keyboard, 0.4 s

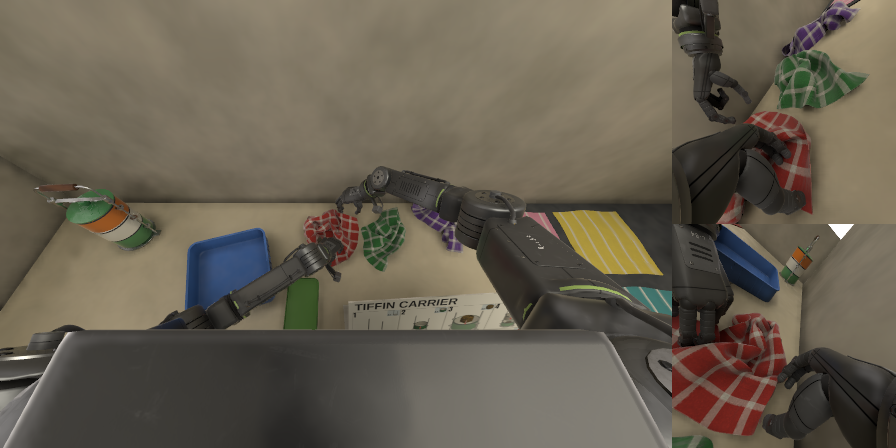R 47 669 440, 0 100 0, -97 0 24, 40, tips 12 13 104, 20 66 105, 5 66 105, -8 34 55, -18 32 50. L -7 717 284, 0 100 0, -50 0 -87, 40, tips 12 -12 105, 20 -65 106, 5 -66 105, -8 -34 56, -18 -33 50. Base. Head 0 60. Camera 1530, 0 87 50, 100 0 0

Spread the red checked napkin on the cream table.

L> a1 f3 x3 thumb 0 -3 0 index 0 3 0
